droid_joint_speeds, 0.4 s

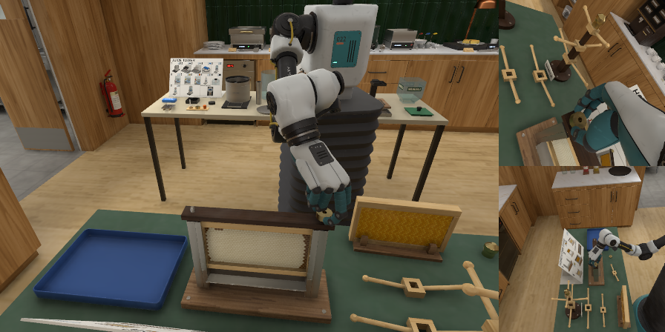R joints 43 6 88 21 -97 -21, 604 -223 252, 0 -1 -100, 89 45 -1, 21, tips 15 30 123, 25 67 125, 5 66 124, -9 41 57, -21 41 52. Torso joints 414. Base. Camera 1013 -397 599, -86 7 -50, 9 100 -2

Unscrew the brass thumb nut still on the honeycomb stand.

[0.40, 0.16, -0.69, 0.78, -0.35, -1.27, 0.92, -0.003, -0.036, 0.012, 0.003, 0.022, 0.005, 0.000, 0.016, 0.005, -0.002, 0.002, -0.002, 0.000, 0.000, 0.000, 0.000, 0.000, 0.000, 0.000]
